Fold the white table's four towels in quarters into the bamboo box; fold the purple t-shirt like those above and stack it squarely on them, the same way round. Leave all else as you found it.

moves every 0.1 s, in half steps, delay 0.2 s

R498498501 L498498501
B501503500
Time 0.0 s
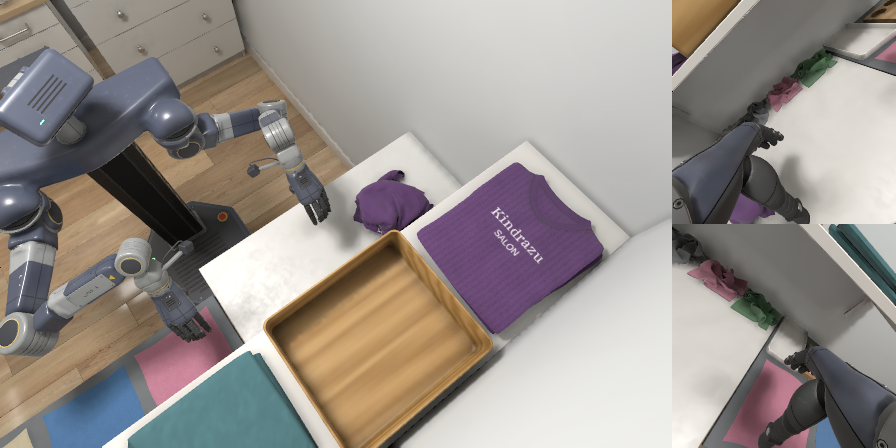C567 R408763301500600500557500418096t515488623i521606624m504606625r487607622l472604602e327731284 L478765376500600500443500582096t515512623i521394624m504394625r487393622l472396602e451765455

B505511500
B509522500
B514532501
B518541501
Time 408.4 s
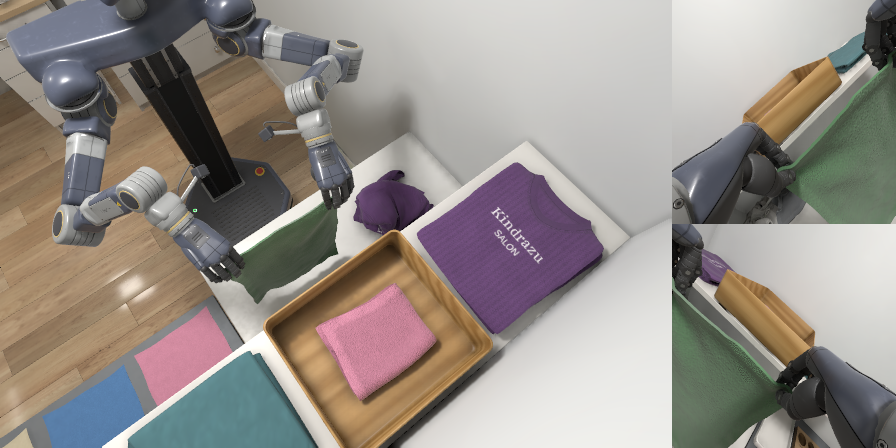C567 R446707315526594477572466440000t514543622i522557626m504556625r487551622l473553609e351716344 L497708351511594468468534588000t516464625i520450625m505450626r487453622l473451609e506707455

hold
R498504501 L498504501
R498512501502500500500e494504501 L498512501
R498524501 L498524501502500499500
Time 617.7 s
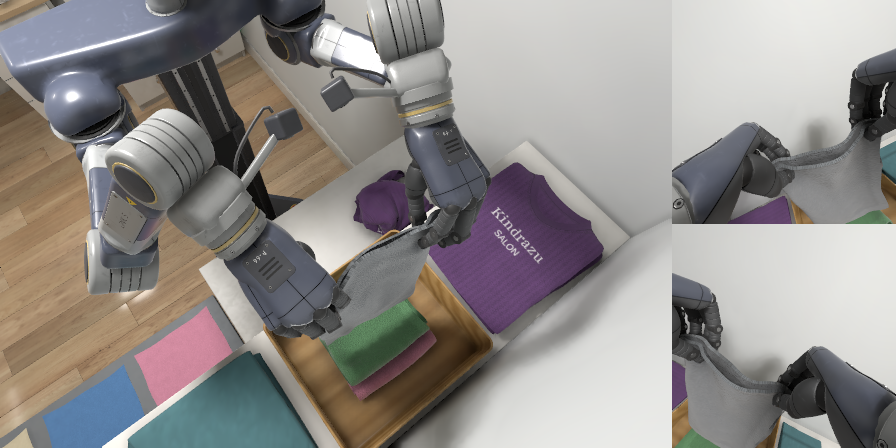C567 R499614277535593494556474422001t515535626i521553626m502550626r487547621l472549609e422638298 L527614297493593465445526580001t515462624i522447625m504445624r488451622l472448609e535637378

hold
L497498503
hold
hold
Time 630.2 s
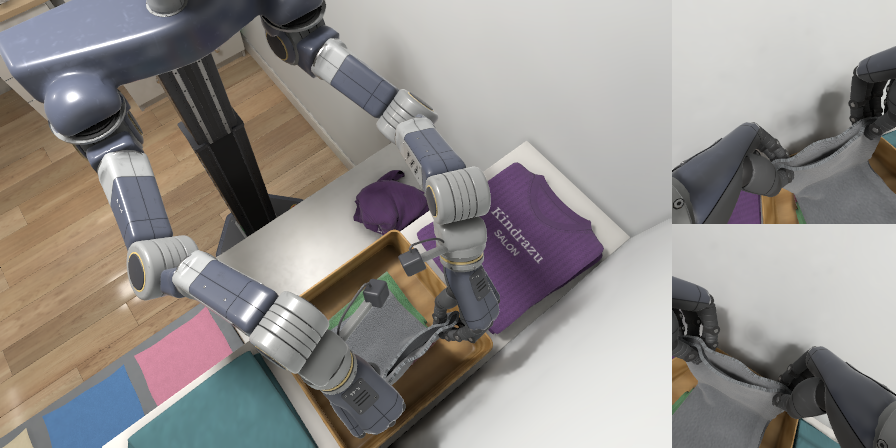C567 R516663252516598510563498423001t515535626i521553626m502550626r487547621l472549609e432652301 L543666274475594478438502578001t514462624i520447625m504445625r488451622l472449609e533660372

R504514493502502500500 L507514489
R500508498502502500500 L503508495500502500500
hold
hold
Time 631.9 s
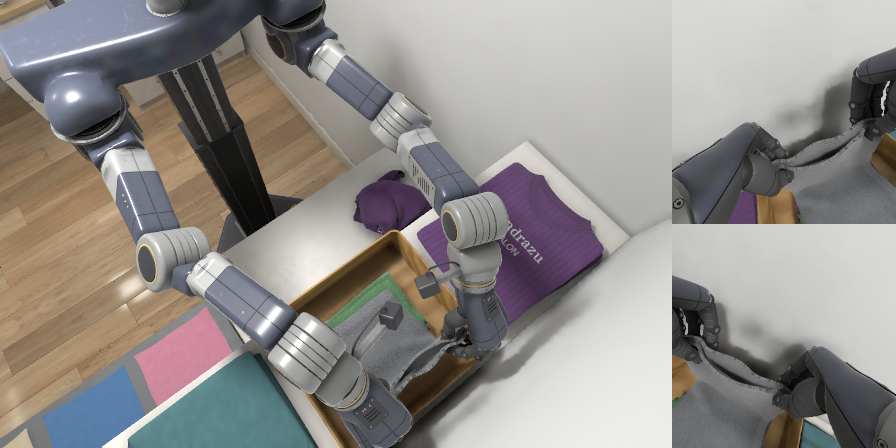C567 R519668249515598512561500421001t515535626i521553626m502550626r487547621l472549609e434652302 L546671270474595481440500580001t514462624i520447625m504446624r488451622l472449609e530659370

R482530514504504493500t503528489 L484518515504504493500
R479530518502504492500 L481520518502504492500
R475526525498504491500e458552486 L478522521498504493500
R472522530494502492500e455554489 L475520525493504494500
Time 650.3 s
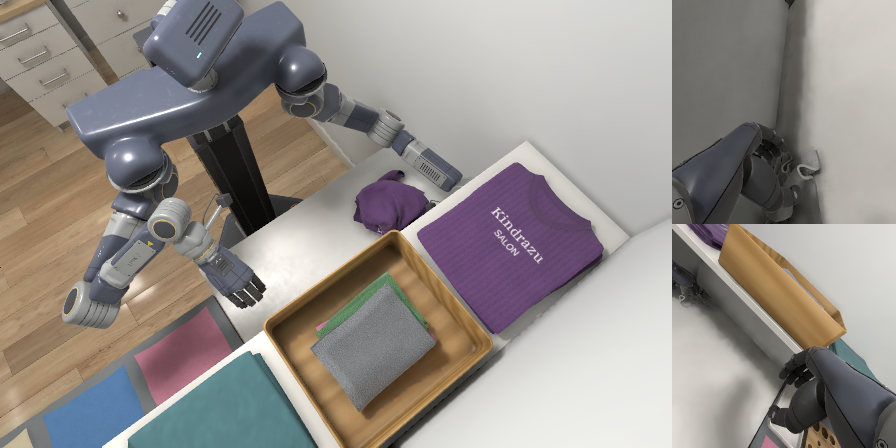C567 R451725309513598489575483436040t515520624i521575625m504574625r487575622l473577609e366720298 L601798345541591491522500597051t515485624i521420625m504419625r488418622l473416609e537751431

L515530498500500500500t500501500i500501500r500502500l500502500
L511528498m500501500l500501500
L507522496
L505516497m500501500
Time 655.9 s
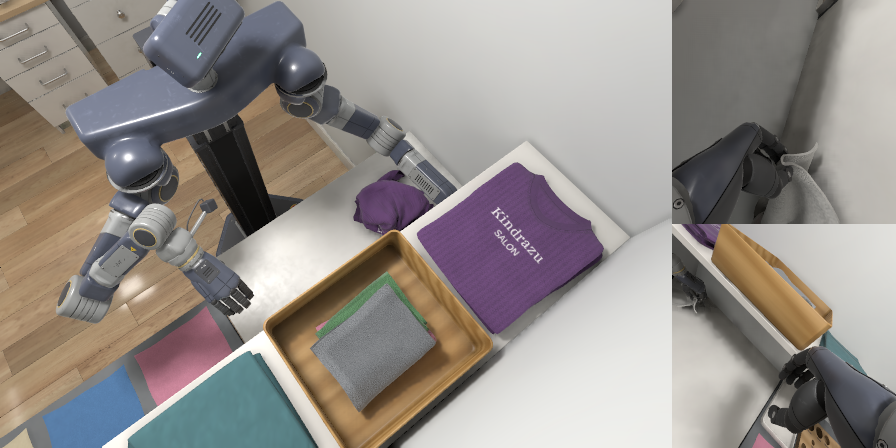C567 R444722304515598488576481438040t515520625i521574625m504574625r487575622l473577609e359723302 L589795329526596487510511599003t516458621i520440625m505440624r488444622l472442609e537751425

R481494487497496497500t500504499i500499500l500499500 L433492463494494509500
R478494488497496497500t500501500 L431492462494494509500
R478496488497496497500t500502500r500499500l500499500 L430492464495494511500
R481496487497498497500t500507499i500497500m500498500 L430492464495494511500e489508485
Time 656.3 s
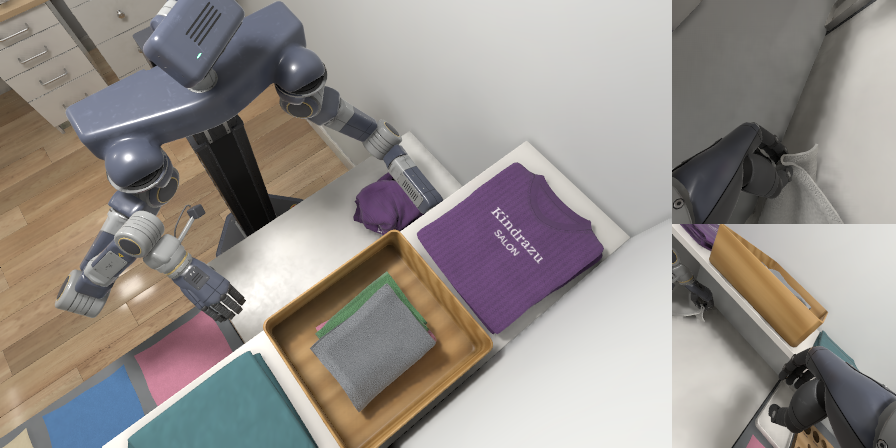C567 R440721300518597486578478441036t515522624i521573625m504573625r487574622l473576609e354729307 L572793319519597484503516599003t516458621i520440625m505440624r488444622l472442609e534755423

R482496487499498498500t500502500i500499500m500499500l500499500 L430494464496494509500e489508485
R482498487499496498500t500498500 L432494465496494509500e486512482
R482498489497496495500r500499500l500499500 L432494467496494509500e484512480
R484498490497496495500t500498500m500499500 L431494469496494507500e485510478
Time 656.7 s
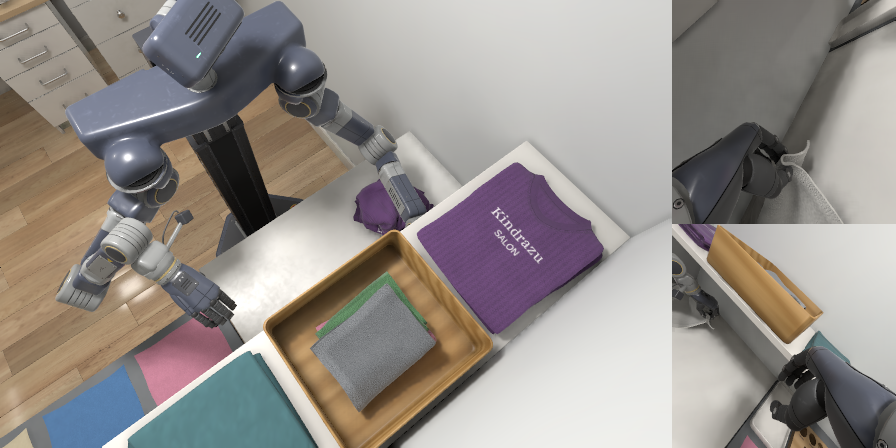C567 R436720297520597485579475444033t515524624i521571625m504572625r488573622l473575609e351733312 L557792310512597481497519598003t516458621i520440625m505440624r488444622l472442609e531758419

R484500490499496498500t500503500i500499500l500499500 L431494471497496505500
R485500492499496498500t500509499i500496500m500498500 L429494472499496504500
R485498492497496497500t500502500i500499500m500499500r500499500l500499500 L431494473499496504500
R486498490497496497500t500497500e492512517 L430494477499496504500
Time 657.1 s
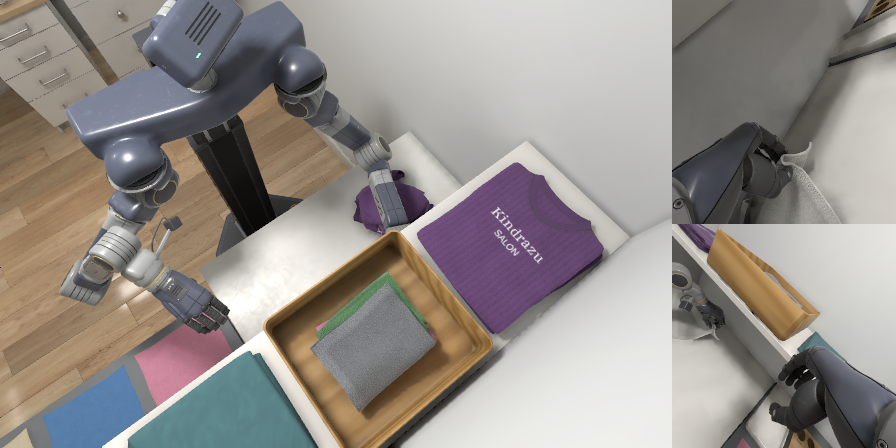C567 R433720294523596485580472447030t515526624i521570625m504571625r488572622l473574609e350738316 L541791303509598480492521598003t516458621i520440625m505440624r488444622l472442609e527760415

R487500493499496498500t500496500l500499500 L427494478499494504500
R487500493499496498500t500498500 L427494480499494504500
R487498493497496495500t500502500i500499500r500499500l500499500 L426496482499496504500
R487498493t501509499i500496500m500498500 L426496482499496504500e486502472
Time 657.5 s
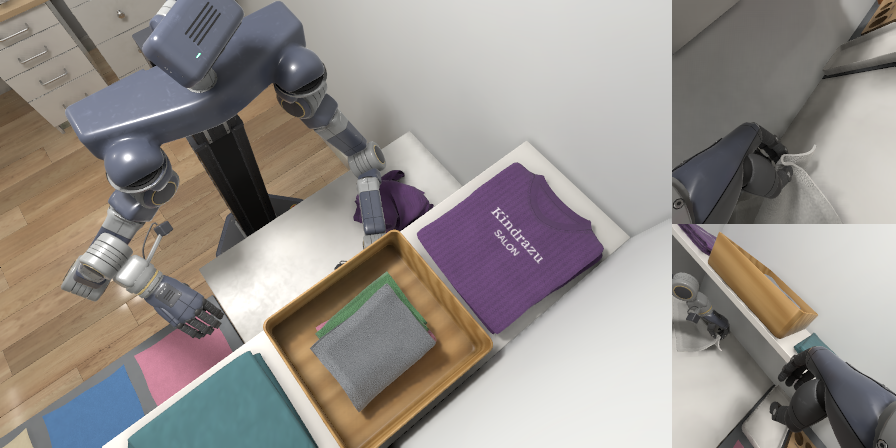C567 R430720292526595484581469450032t515524624i521570625m504570625r488571622l473573609e348741319 L525790297506598479488521597003t515458621i520440625m505440624r488444622l472442609e522763409

R489498495499496498500t500501500i500499500m500499500 L430494485499496504500
R493498496497496497500t500507498i500496499m500497499 L437496489500496502500
R495498497t499495501i500501500m499500500 L450498492500498502500
R496500499m500501500 L468498494500498502500
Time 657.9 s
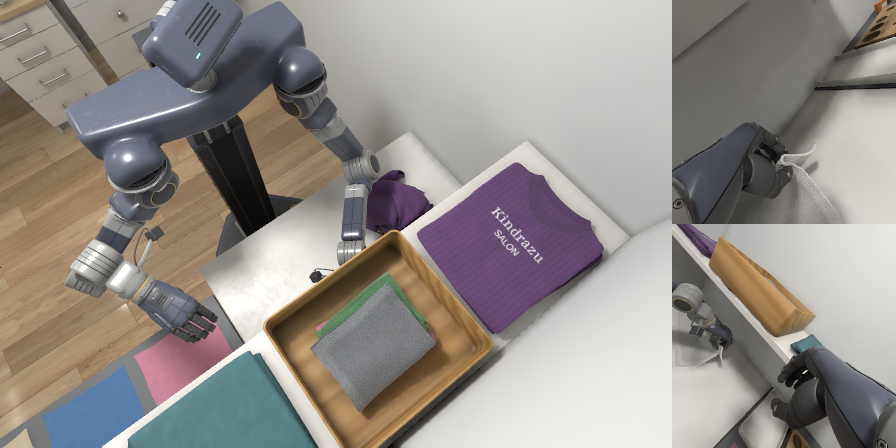C567 R428720290529594483581466452025t516529623i521568625m504569625r488570622l473573609e348744322 L510789293505598479484521596003t515458621i520440625m505440624r488444622l472442609e519763404

R498500501500498500500 L484498498
hold
hold
hold
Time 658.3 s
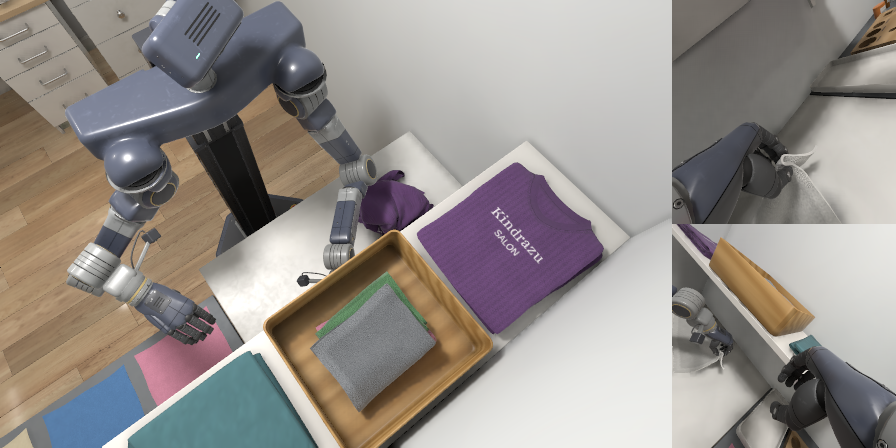C567 R427720289529594483582466453030t515524624i521569625m504570625r488570622l473573609e348744322 L505789292504598479483521596003t515458621i520440625m505440624r488444622l472442609e517764402

hold
hold
R503498503
hold
R501498502
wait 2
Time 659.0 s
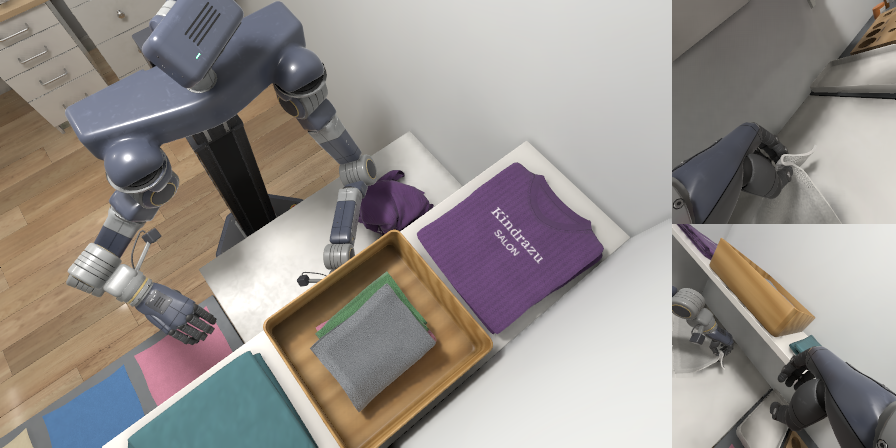C567 R427720289529594483582466453030t515524624i521569625m504570625r488570622l473573609e348744322 L505789292504598479483521596003t515458621i520440625m505440624r488444622l472442609e517764402

B497500500
B489499500
B476497500
B464495500
B454494500
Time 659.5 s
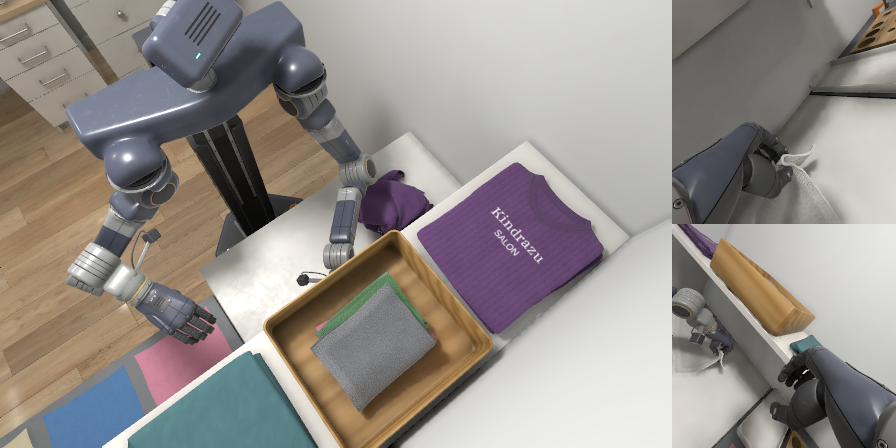C567 R426720291529594483582467453030t515524624i521569625m504570625r488570622l473573609e345744326 L504790294504598480483521596003t515458621i520440625m505440624r488444622l472442609e514764406

B447494500
B441494500
B438493500
B438493500
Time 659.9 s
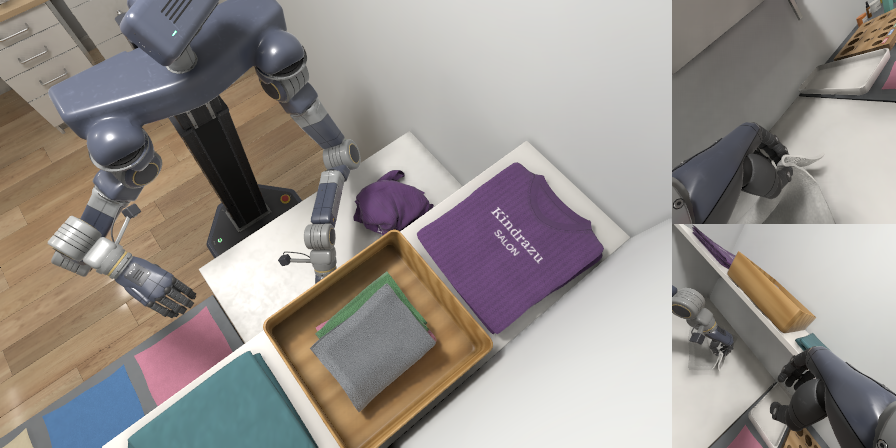C567 R410720308529594483582466453030t515524624i521569625m504570625r488570622l473573609e329744343 L488789311504598479483521596003t515458621i520440625m505440624r488444622l472442609e499764423

B441493500
B446493500
B453494500
B462496500
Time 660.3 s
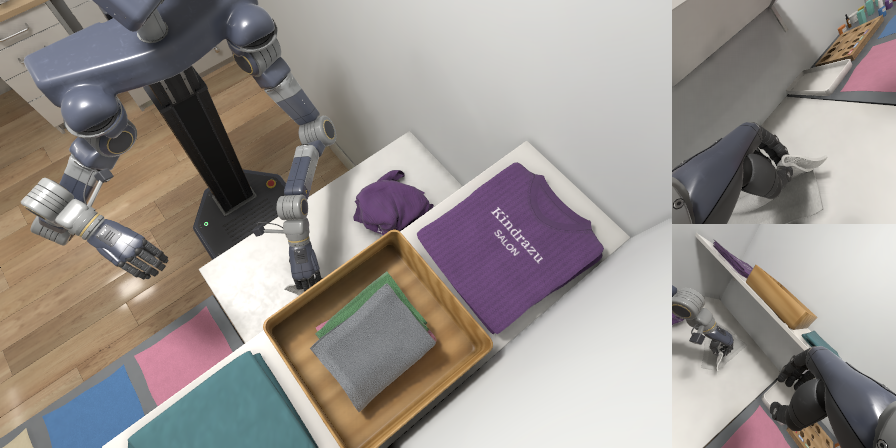C567 R393720329529594483582466453030t515524624i521569625m504570625r488570622l473573609e312744363 L470789331504598479483521596003t515458621i520440625m505440624r488444622l472442609e481764443

Lm500503499 B472497500
B484498500
hold
hold
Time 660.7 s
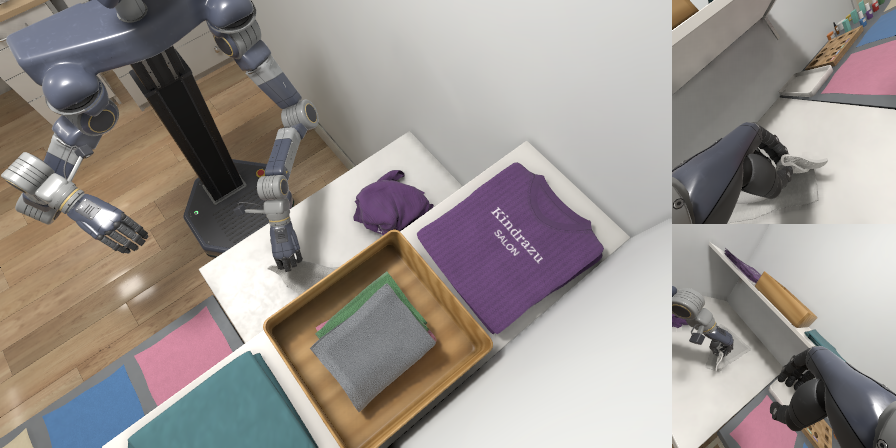C567 R382720340530594483582466453030t515524624i521569625m504570625r488570622l473573609e303744373 L460788343504598479483521596003t515458621i520440625m505440624r488444622l472442609e472764453

hold
hold
L498496508500500500500
hold
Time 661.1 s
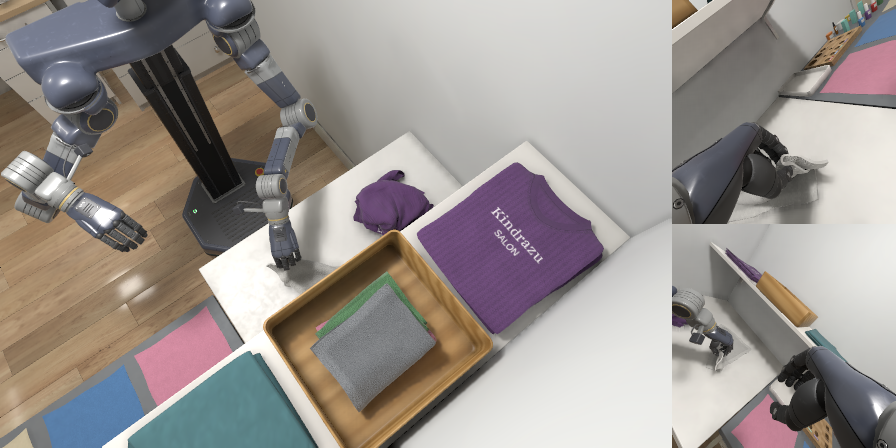C567 R383720339529594483582466453030t515524624i521569625m504570625r488570622l473573609e303744373 L461789342504598480483521596002t515458621i520440625m504440624r488444622l472442609e472764453

hold
hold
hold
hold
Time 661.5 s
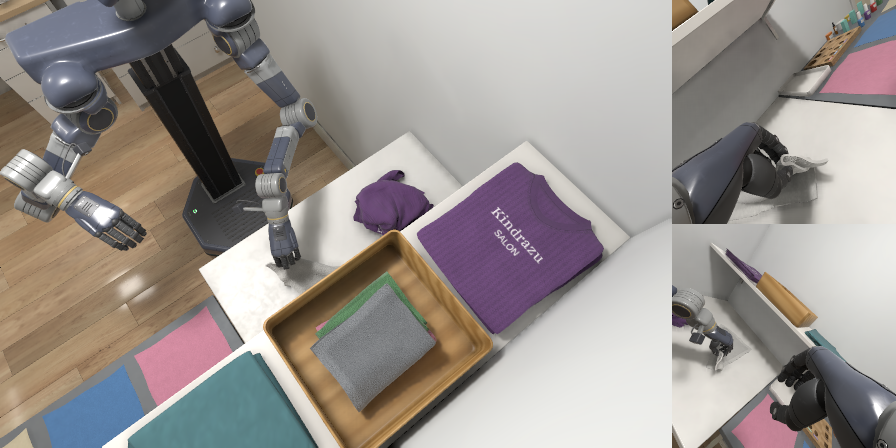C567 R382720340529594483582466453030t515524624i521569625m504570625r488570622l473573609e303744373 L460789343504598480483521596002t515458621i520440625m504440624r488444622l472442609e472764453

hold
hold
hold
L501490502
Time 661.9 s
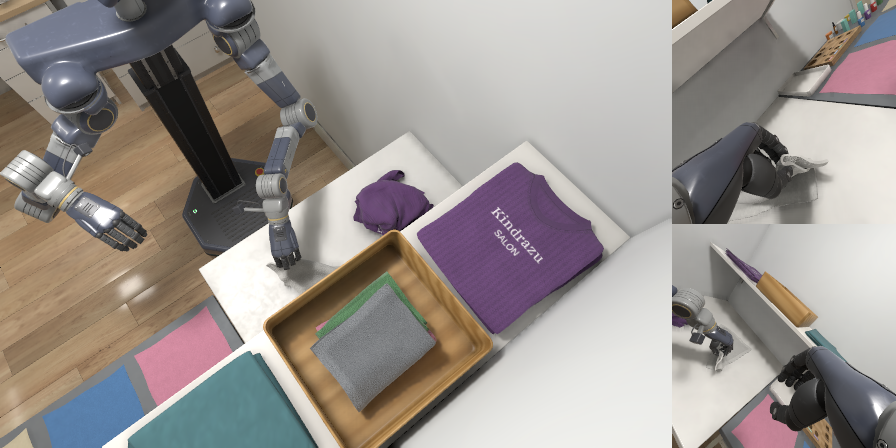C567 R382720340529594483582466453030t515524624i521569625m504570625r488570622l473573609e303744373 L460789343504598480483521596002t515458621i520440625m504440624r488444622l472442609e472764453

L503478503
L503460505
L505444505
L507428506502500500500
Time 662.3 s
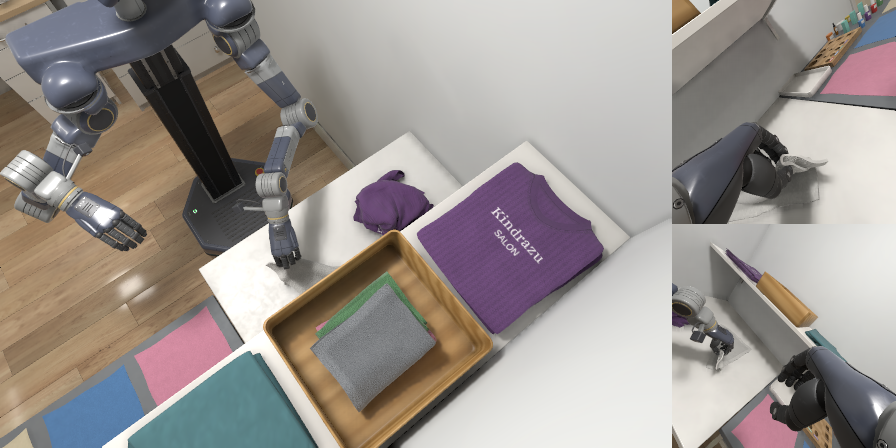C567 R382720340529594483582466453030t515524624i521569625m504570625r488570622l473573609e303744373 L460787343504598480483521596002t515458621i520440625m504440624r488444622l472442609e473763452

L507420506
L507418506e528464472
L507418506e528460472
L509418506e524460469
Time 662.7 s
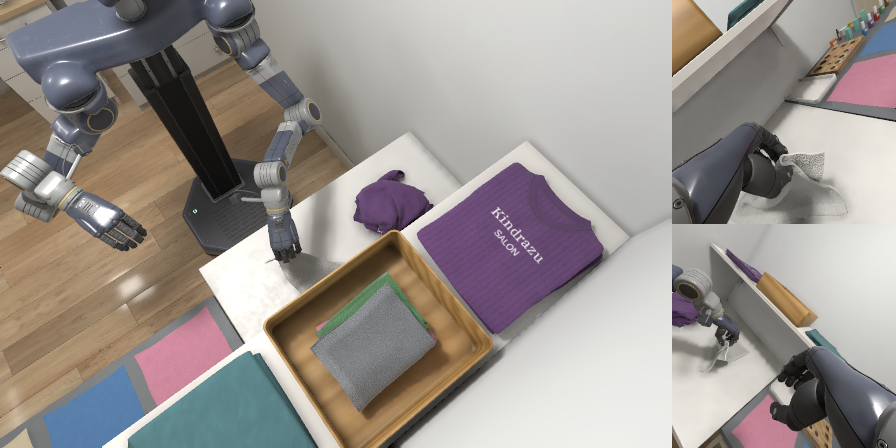C567 R382720340529594483582466453030t515524624i521569625m504570625r488570622l473573609e303744373 L462770344504598480483520597003t515458621i520440625m504440624r488444622l472442609e478757447

L507416506502500500500e522458468
L507418506e520454468
L507418506
L507418506
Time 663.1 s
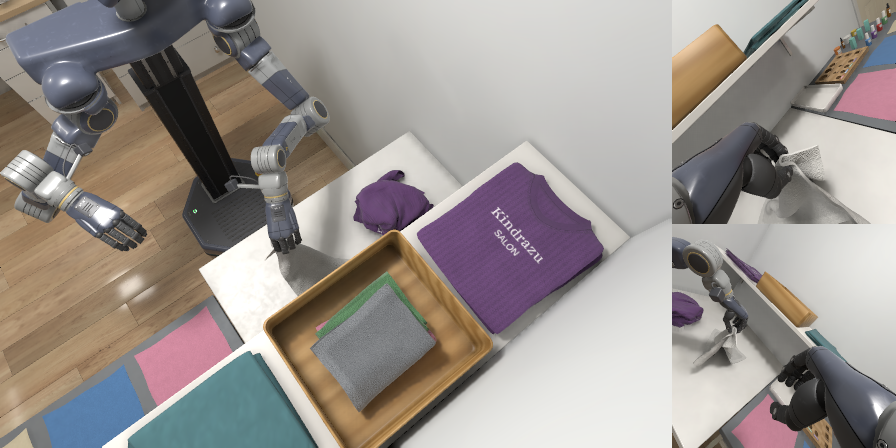C567 R382720340529594483582466453030t515524624i521569625m504570625r488570622l473573609e303744373 L464752344504598481483519597003t515458621i520441625m504440624r488444622l472442609e483747440

L507416506502500500500
L509416506
L509418506
L509418506e512442476
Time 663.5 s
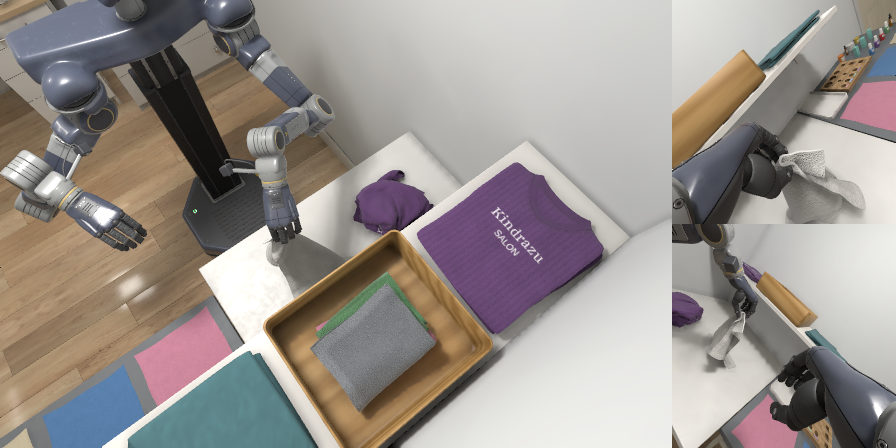C567 R382720340529594483582466453030t515524624i521569625m504570625r488570622l473573609e303744373 L465736345503598482483518597003t515458621i520441625m504440624r488444622l472442609e486739435

L507418506e510438476
L507426506502500500500e505446479
L505438505e500456482
L505456505e502468490
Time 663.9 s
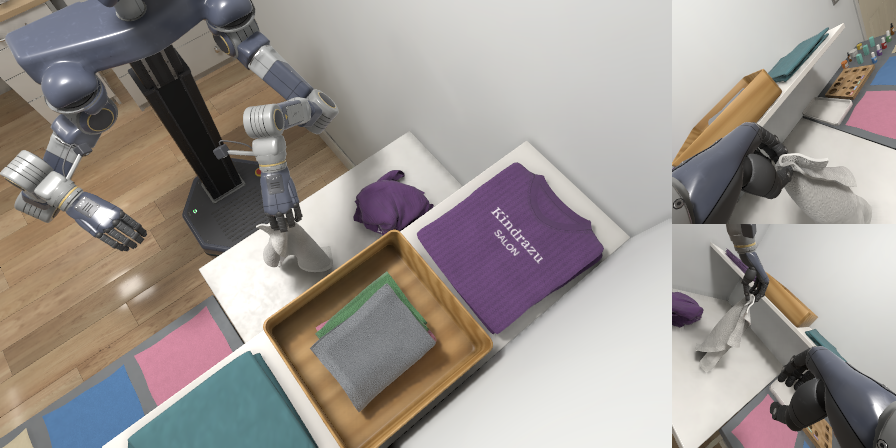C567 R382720340529594483582466453030t515524624i521569625m504570625r488570622l473573609e303744373 L467716346503598482483518597002t515458621i520441625m504440624r488444622l472442609e488724428

L503472505
hold
L501496502
hold
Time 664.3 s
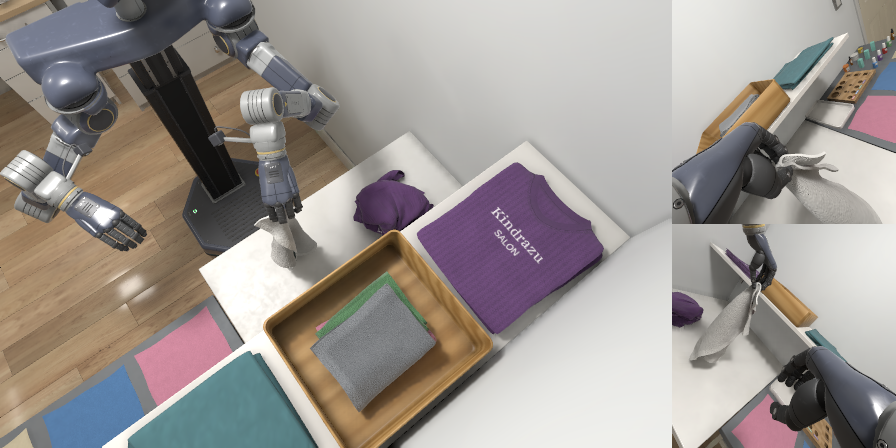C567 R382720340529594483582466453030t515524624i521569625m504570625r488570622l473573609e303744373 L467707346503599483483517597002t515458621i520441625m504440624r488444622l472442609e489718426

hold
L499498504
hold
hold
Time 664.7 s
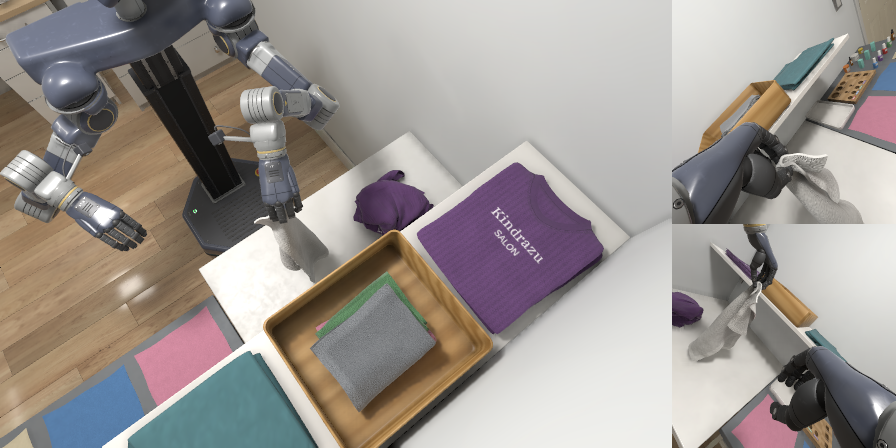C567 R382720340529594483582466453030t515524624i521569625m504570625r488570622l473573609e303744373 L467707346503599483483517597002t515458621i520441625m504440624r488444622l472442609e489718426

hold
hold
hold
hold
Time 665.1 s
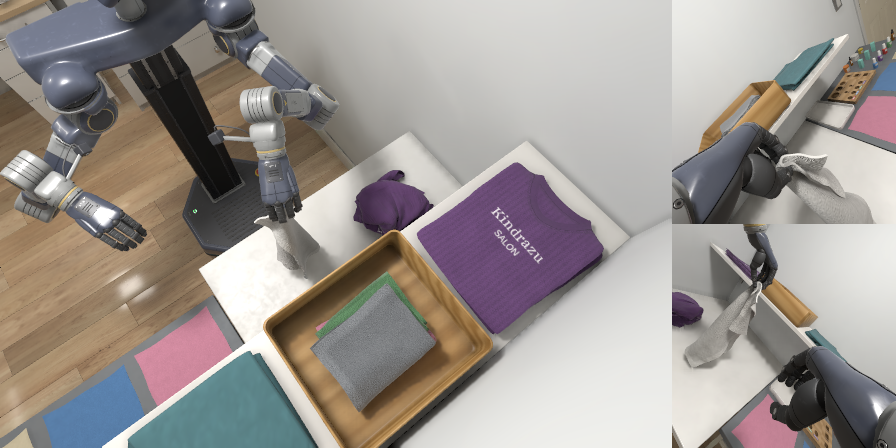C567 R382720340529594483582466453030t515524624i521569625m504570625r488570622l473573609e303744373 L467707346503599483483517597002t515458621i520441625m504440624r488444622l472442609e489718426

hold
hold
hold
hold
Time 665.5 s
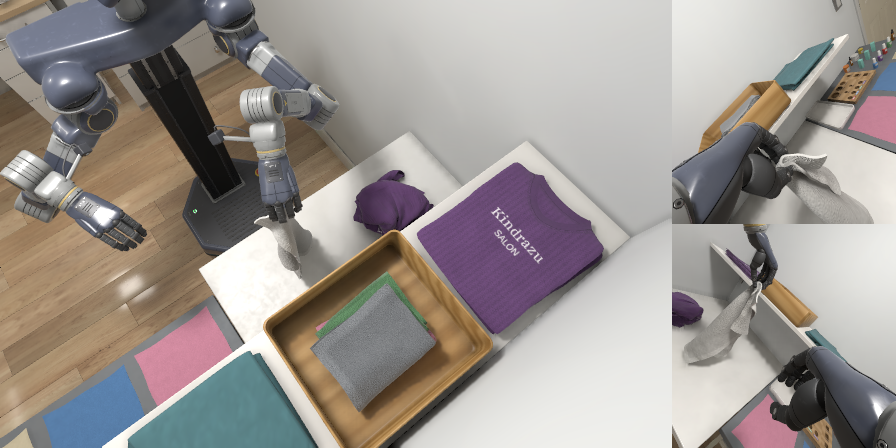C567 R382720340529594483582466453030t515524624i521569625m504570625r488570622l473573609e303744373 L467707346503599483483517597002t515458621i520441625m504440624r488444622l472442609e489718426

hold
hold
hold
hold
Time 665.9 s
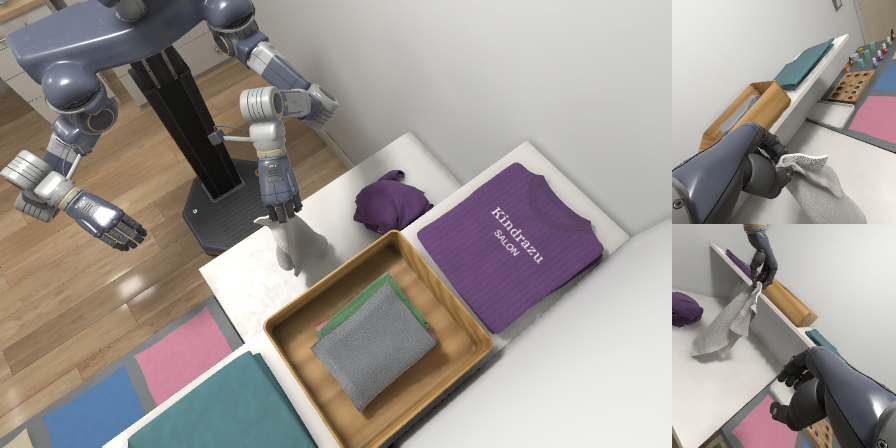C567 R382720340529594483582466453030t515524624i521569625m504570625r488570622l473573609e303744373 L467707346503599483483517597002t515458621i520441625m504440624r488444622l472442609e489718426

hold
hold
hold
hold
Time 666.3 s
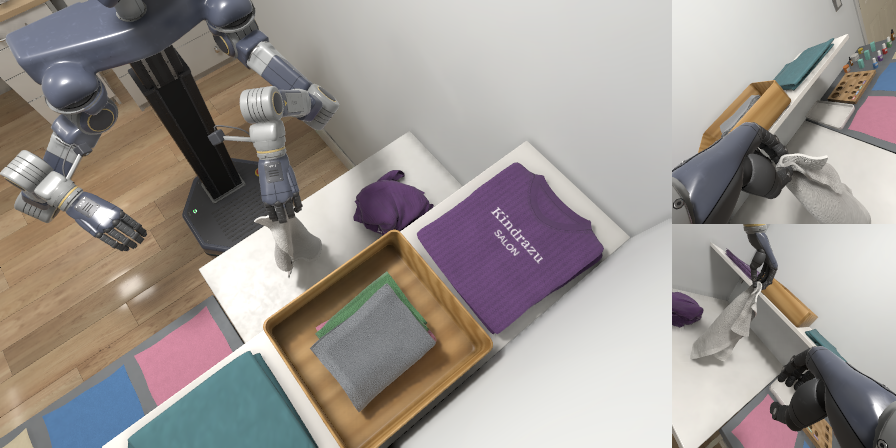C567 R382720340529594483582466453030t515524624i521569625m504570625r488570622l473573609e303744373 L467707346503599483483517597002t515458621i520441625m504440624r488444622l472442609e489718426

hold
hold
hold
hold
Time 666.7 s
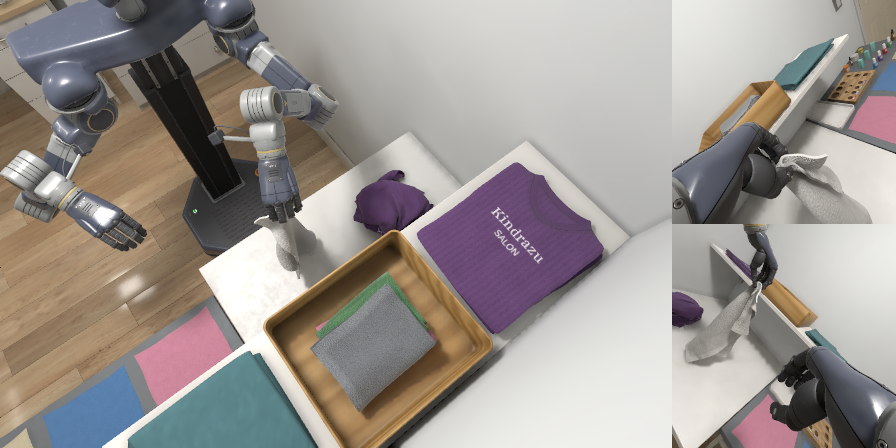C567 R382720340529594483582466453030t515524624i521569625m504570625r488570622l473573609e303744373 L467707346503599483483517597002t515458621i520441625m504440624r488444622l472442609e489718426

hold
hold
hold
hold
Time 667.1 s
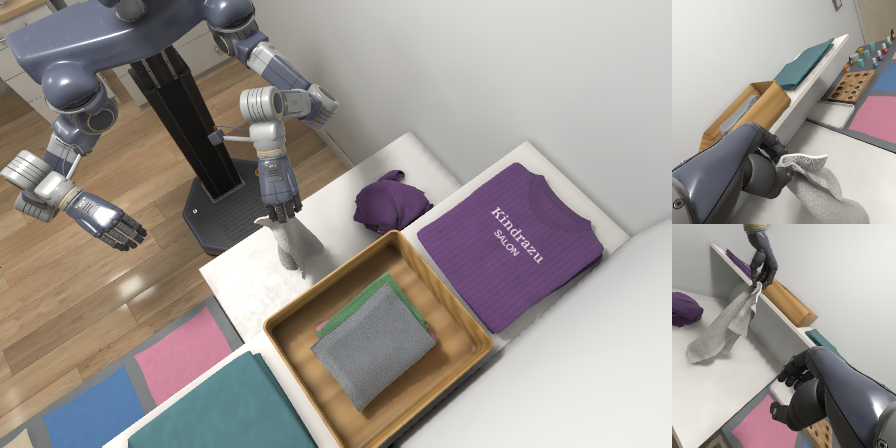C567 R382720340529594483582466453030t515524624i521569625m504570625r488570622l473573609e303744373 L467707346503599483483517597002t515458621i520441625m504440624r488444622l472442609e489718426

hold
hold
hold
hold
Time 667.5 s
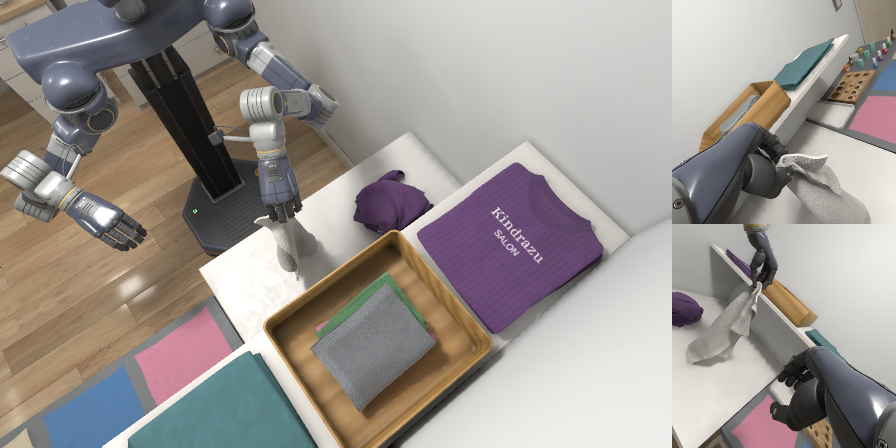C567 R382720340529594483582466453030t515524624i521569625m504570625r488570622l473573609e303744373 L467707346503599483483517597002t515458621i520441625m504440624r488444622l472442609e489718426

hold
hold
hold
hold
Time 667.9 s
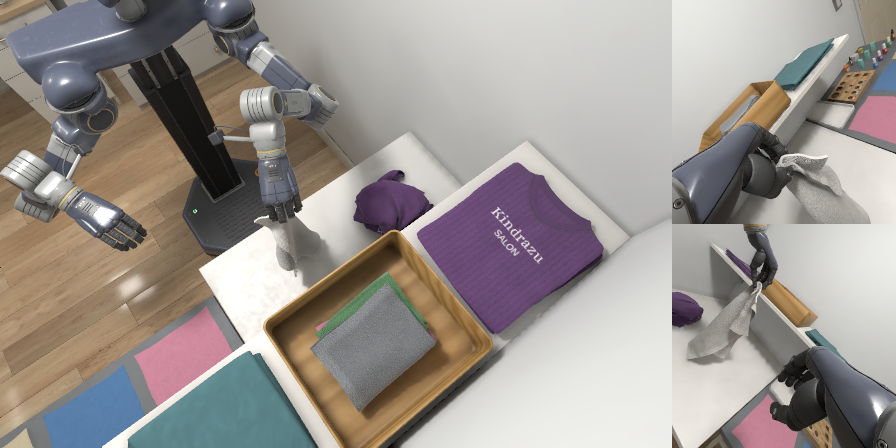C567 R382720340529594483582466453030t515524624i521569625m504570625r488570622l473573609e303744373 L467707346503599483483517597002t515458621i520441625m504440624r488444622l472442609e489718426

hold
hold
hold
hold
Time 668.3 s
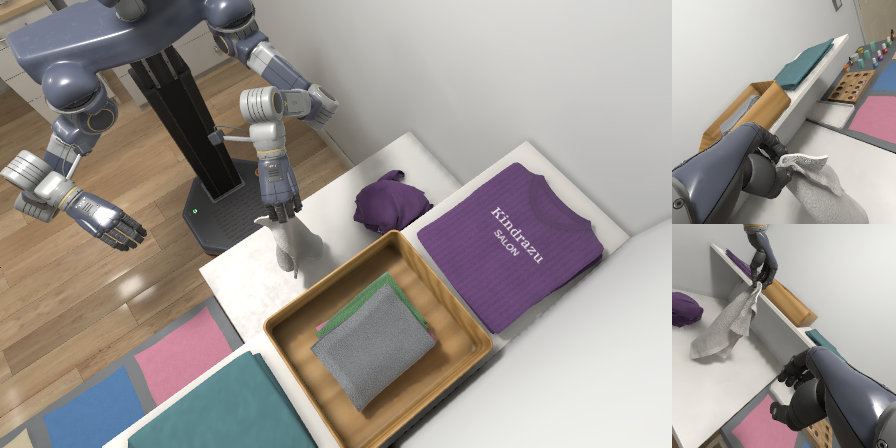C567 R382720340529594483582466453030t515524624i521569625m504570625r488570622l473573609e303744373 L467707346503599483483517597002t515458621i520441625m504440624r488444622l472442609e489718426

hold
hold
hold
hold
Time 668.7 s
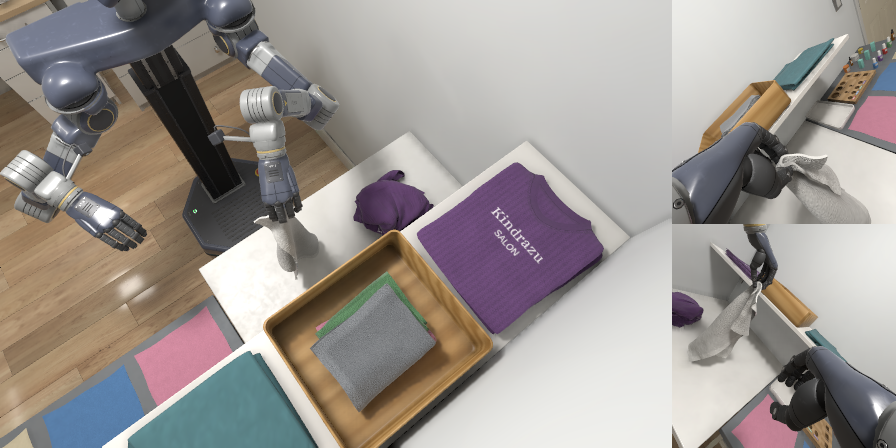C567 R382720340529594483582466453030t515524624i521569625m504570625r488570622l473573609e303744373 L467707346503599483483517597002t515458621i520441625m504440624r488444622l472442609e489718426

hold
hold
hold
hold
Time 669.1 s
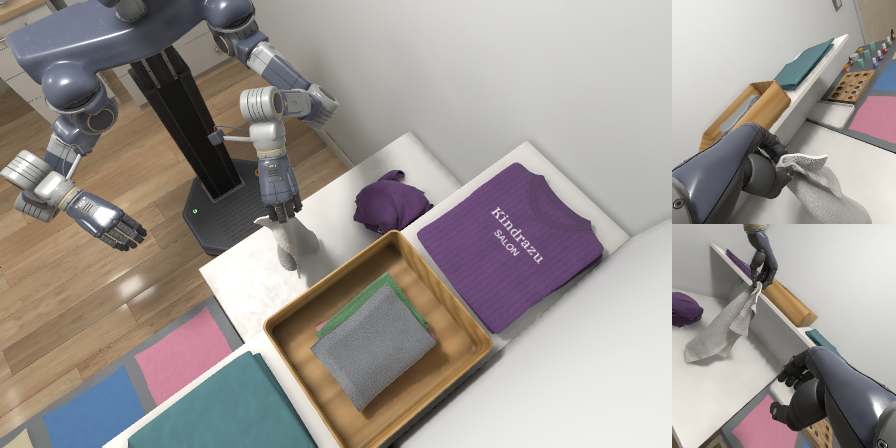C567 R382720340529594483582466453030t515524624i521569625m504570625r488570622l473573609e303744373 L467707346503599483483517597002t515458621i520441625m504440624r488444622l472442609e489718426

hold
hold
hold
hold
